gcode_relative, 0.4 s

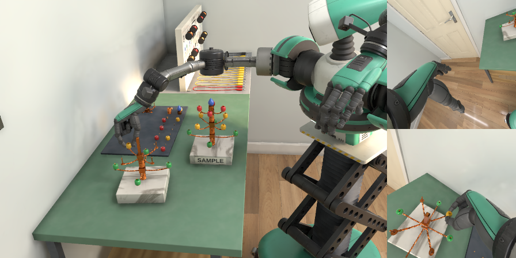R 698 -274 969, 12 23 -97, 87 -49 0, 6, tips 16 33 124, 16 62 125, 6 45 63, -10 43 56, -22 42 51. L 401 269 1187, 0 0 -100, -100 0 0, 96, tips 15 12 123, 21 -106 124, 4 -106 125, -13 -107 122, -28 -104 102. Base. Camera 996 698 1537, -43 -77 -47, -86 51 -6

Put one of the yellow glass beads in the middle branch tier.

T1 G91 G1 X-10.2 Y-12.1 Z20.4 A0.0 B0.0 C-0.2 S11.0
T1 M100 (thumb) -0.2 -6.6 0.6
T1 M100 (index) -0.2 6.5 0.5
T1 M100 (middle) 0.0 0.0 1.0
